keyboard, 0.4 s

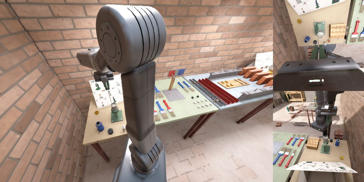R -200 396 484, 0 100 0, 97 0 24, 5. Base. Camera 768, 0 66 75, 100 0 0

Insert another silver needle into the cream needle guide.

> d1 f9 x5
